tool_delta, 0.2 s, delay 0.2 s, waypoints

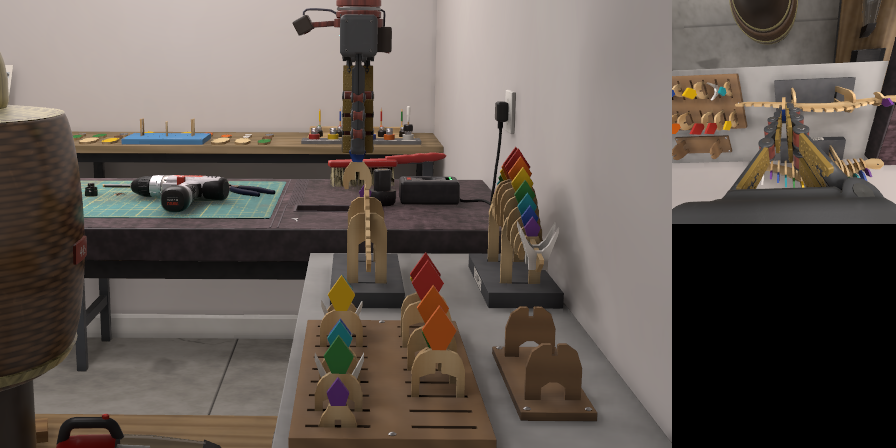R 32 158 1439, 0 100 -1, 2 1 100, 5. Camera 382, 0 19 98, 100 0 0

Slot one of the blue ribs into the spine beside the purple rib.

R493607481499500499495
